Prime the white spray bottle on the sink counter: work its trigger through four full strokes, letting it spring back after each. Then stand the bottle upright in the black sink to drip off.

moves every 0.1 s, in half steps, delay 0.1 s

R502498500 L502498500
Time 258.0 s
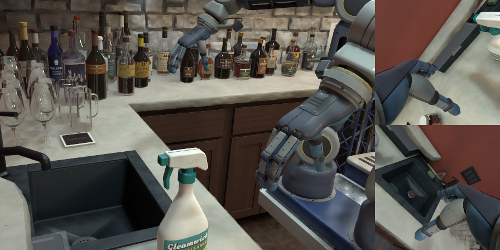C522 R507557507500600500408500460081t513490603i518589604m503590605r489590602e604507489 L540560370500600500592500540081t513510603i518411604m503411605r489410602e626507430

hold
Ri501500500r500491501
Rm501500500r500464495
Ri502500500m502500500r502446473
Rr502457456
Rr502480460
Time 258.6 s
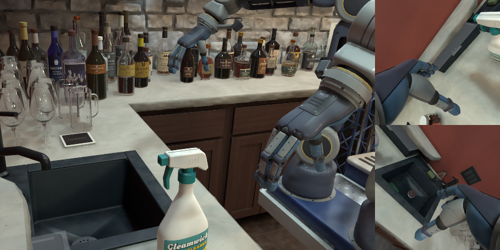C522 R507557507500600500408500460081t513490603i519589604m505590605r490543588e604507489 L540560370500600500592500540081t513510603i518411604m503411605r489410602e626507430

hold
hold
R502498498500498500500t500501500i500499500m500499500r500500498 L502500502
R505500480501490504500t500512501i500485501m500488500r500500499 L497504506507500505500
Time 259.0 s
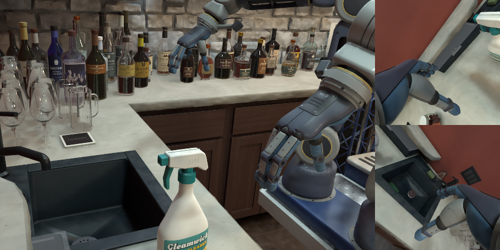C522 R507557507500600500408500460081t513489603i520589604m505590605r491534557e604507489 L540560370500600500592500540081t513510603i518411604m503411605r489410602e626507430

R508500459503480508500t500512501 L491508509515502510500
R508500443503472508500t500514501i500487500m500488500 L486510510519502511500
R507500434503466510500t500512500i500491500m500488500 L484512514522502513500
R507502432503466510500t500506500i500495500m500490500 L484516516524502515500
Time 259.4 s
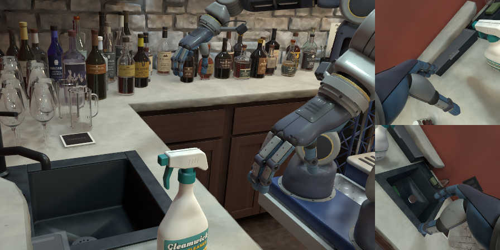C522 R508557497494600502417496445059t513503605i520573605m505576605r491534556e608507489 L537562372494599512592501539081t513510603i518411604m503411605r489410602e624507428

R507500432503466510500t500506500i500496500m500495500 L484518514524502515500
R507500430505466511500 L484516514524502513500
R509500431504466513500t500513499i500494500m500496499r500500498 L484514514524500513500
R509500433502466512500t500503500i500498500m500497500r500500499 L482516514524500515500
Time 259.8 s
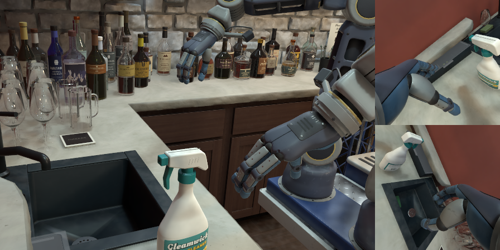C522 R509558482485599502435492425045t513511605i520568605m505569605r491534556e611508490 L532566376483594530592504538081t513510603i518411604m503411605r489410602e620507425

R507502432503466510500t500498500i500501500m500499500 L482516514524502515500
R507502432503466510500r500500501 L482518514524502515500
R507500432503466510500 L484518514524502515500
R507500432505466511500t500499500 L484516514524502513500
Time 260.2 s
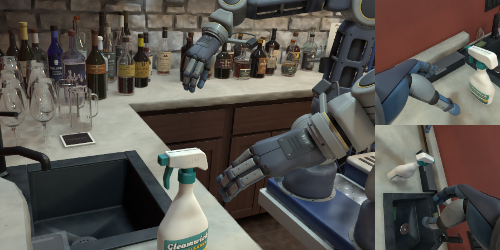C522 R510558466477597500458489410043t513512605i520567605m505567605r491534555e610508491 L527570379473584547592508539081t513510603i518411604m503411605r489410602e615507421

R507500432503466510500 L482516514524502513500
R507502432503466510500 L482516514522502515500
R507502432503466510500 L484518516524502515500
R507500432503466510500 L482518516524502513500
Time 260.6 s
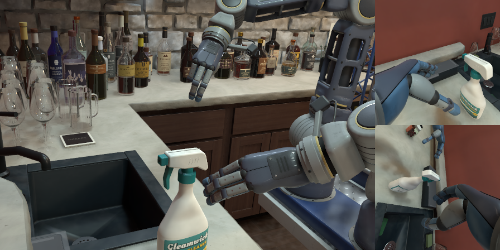C522 R511559450470595495483490402044t513511605i520568605m505567605r491534555e605507492 L523573382465570562591511539081t513510603i518411604m503411605r489410602e609509416

R507500434502466512500 L482518516524502513500
R507500434504466513500 L482518516524502515500
R507500432505466511500 L482516516524502515500
R507500432503466510500 L482518516524502515500
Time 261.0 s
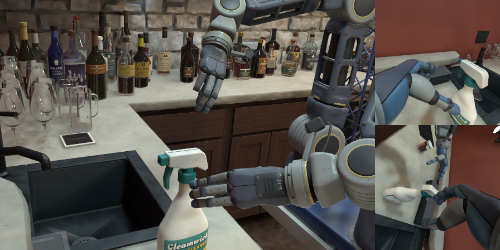C522 R512559435463592489511493401044t513511605i520568605m505567605r491534555e599507491 L518577386459553574591514540081t513510603i518411604m503411605r489410602e602511410

R507502434503466510500 L484518516524500513500
R509502435503466510500 L484518516522500513500
R507500436503468510500 L484516514520502513500
R505500448503474508500 L486512510519502511500
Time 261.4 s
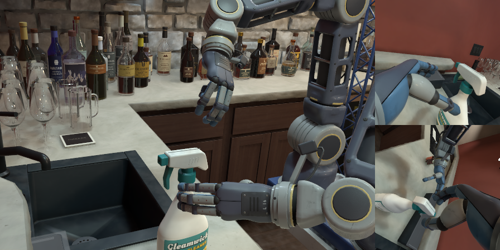C522 R513560420460590481537497407044t513511605i520568605m505567605r491534555e590507487 L513581389455535582589516542081t513510603i518411604m503411605r489410602e594515404

R505500462501480506500 L491508509513500508500
R505498480499488504500 L497504506507500505500
R503498494
L502498502
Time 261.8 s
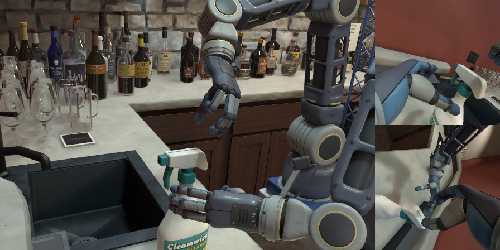C522 R514560412459588477548500412044t513511605i520568605m505567605r491534555e587507486 L511583391454525585589517543081t513510603i518411604m503411605r489410602e591517401

hold
hold
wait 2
R503496505 L504496503
hold
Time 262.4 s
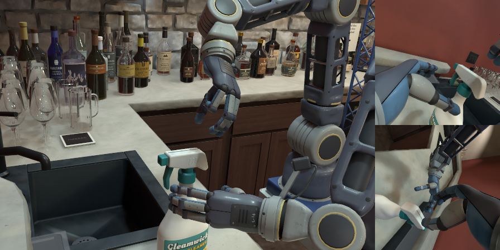C522 R514560412459588477548500412044t513511605i520568605m505567605r491534555e587507486 L511582391454525585589518543081t513510603i518411604m503411605r489410602e591517401

hold
hold
R491520495 L491502523
R481540489 L480506544
R476550487500498500500 L475508553
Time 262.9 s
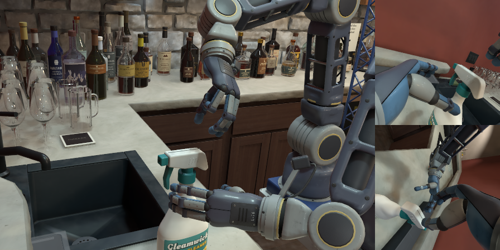C522 R512563412459588477548500412044t513511605i520568605m505567605r491534555e584508484 L510583394454525585589518543081t513510603i518411604m503411605r489410602e590517403

R476548487 L477508553500498500500
R481540489 L482508544
R489528494 L488504533
R492520497 L491502523
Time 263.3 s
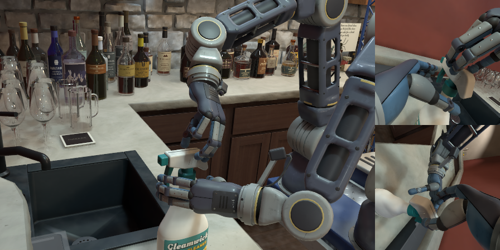C522 R507573409459588477549500413044t513511605i520568605m505567605r491534555e577509482 L504585404453525585588517544081t513510603i518411604m503411605r489410602e589517406

R494516497 L493502519
L496502512
R500500500
hold
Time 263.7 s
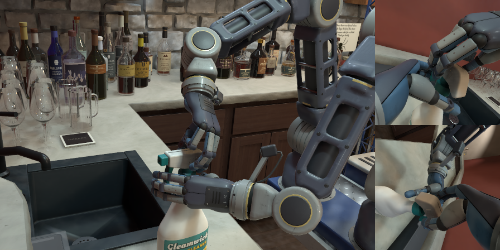C522 R506576408459588477549500413044t513511605i520568605m505567605r491534555e576510481 L503586408453525585588517543081t513510603i518411604m503411605r489410602e588517406

hold
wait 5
Rt500505500i500495500m500495500 L502498500
hold
Rt500505500i500495500m500495500
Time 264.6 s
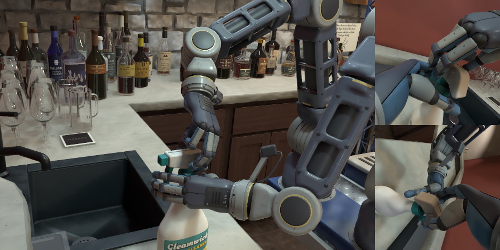C522 R506576408459588477549500413037t513514605i520564605m505564605r491534555e575510481 L503586407453525585588517544081t513510603i518411604m503411605r489410602e588517406

Rt500505500i500495500m500495500
Rt500504500i500495500m500495500
Rt500504500i500495500m500495500
Rt500505500i500495500m500495500
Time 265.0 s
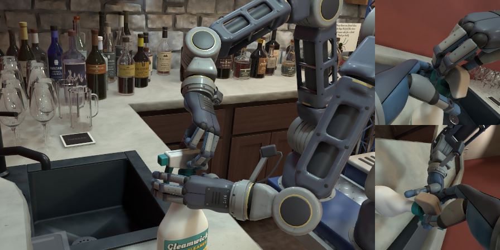C522 R506576408459588477549500413027t513519605i520559605m505558605r491534555e575510481 L503586407453525585588517544081t513510603i518411604m503411605r489410602e588517406

Rt500505500i500495500m500495500
Rt500500499i500495500m500495500
Rt500499500i500495500m500499500
Rt500509498i500497499m500498499
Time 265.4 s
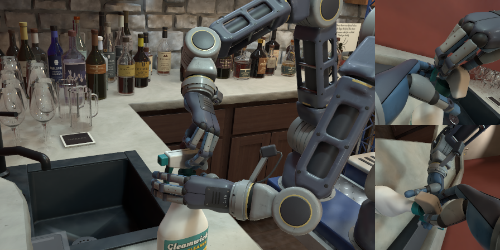C522 R506576408459588477549500413022t513519605i520554606m505554606r491534555e575510481 L503586407453525585588517544081t513510603i518411604m503411605r489410602e588517406

Rt502522494i499493497m500493496r500500498
Rt503532488i498488495m499487494
Rt504533486i498485494m499486493r500500497
Ri498484494m499485493
Rr500500498
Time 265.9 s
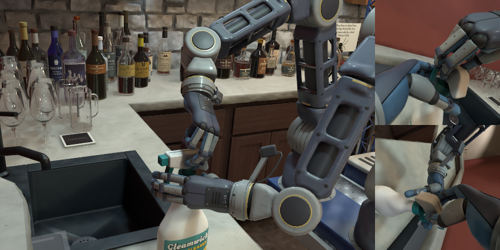C522 R506576408459588477549500413018t513523604i521554605m504554605r491534552e575510481 L503586407453525585588517544081t513510603i518411604m503411605r489410602e588517406

Rr500500498
Rr500500498
hold
Rr500501498
hold
R504498501
Rr500501498
hold
R502498500
hold
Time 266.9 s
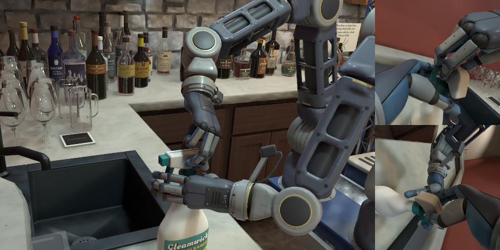C522 R506576408459588477549500413018t513523604i521554605m504554605r491535547e576509481 L503586407453525585588517544081t513510603i518411604m503411605r489410602e588517406

Lt500495501i500505501m500506500r500506500
Lt500489501i500512501m500512500r500512500
Lt500488501i500513501m500512500r500512500
Lt500488500i500511500m500512500r500512500
Lt500489500i500497500m500512500r500512500
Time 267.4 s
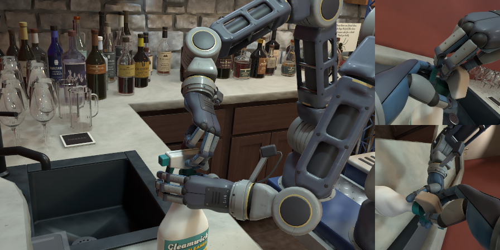C522 R506576408459588477549500413018t513523604i521554605m504554605r491535547e576509481 L503586407453525585588517544062t513498605i518422605m503423605r490423602e588517406

L504498501t500488500m500499500r500512500
Lt500495500i500504500m500501500r500502500
Lt500484499i500514500m500507499
Lt501473495i499520499m500513498r500497500
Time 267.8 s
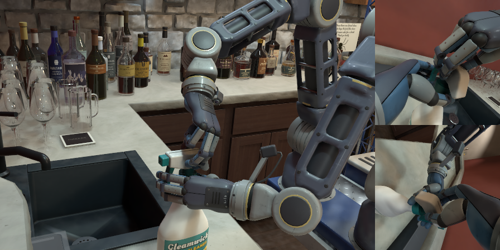C522 R506576408459588477549500413018t513523604i521554605m504554605r491535547e576510481 L503586407453525585588517544057t513492605i518422605m503423605r489430602e588517406

Lt502468493i499520499m500513498r501501500
Lt502467491i500520498m500512498r500505500
Lt502467490i500520498m501511499
Ri496483493r500501499 Lt501467490i500520498r500505499
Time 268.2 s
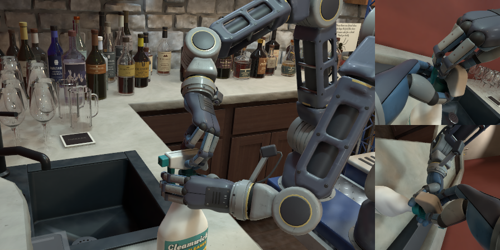C522 R506576408459588477549500413018t512523604i521554605m504554605r491535547e575510481 L503586408454525585589517543043t514486604i517429605m503434604r489433602e588517406

Lr500505499
Lr500505499
Lt501476494i501514499m500505499r500502500
Lt500492499i500505500m500502500r500499500
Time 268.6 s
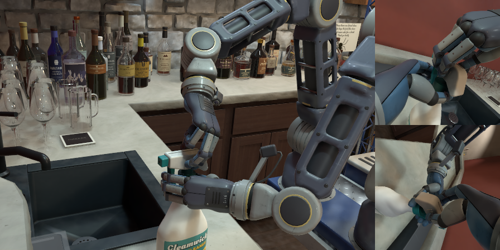C522 R506576408459588477549500413018t511523604i518554605m504554605r491536546e575510481 L503586408454525585589517543042t513486604i517429605m504434605r489438601e588517406

Lt500501500i500499500m500499500r500496500
Lt500503500i500497500m500497500r500494500
Lt500502500i500497500m500498499r500493500
Lt500515499i500487500m501488499r500487500
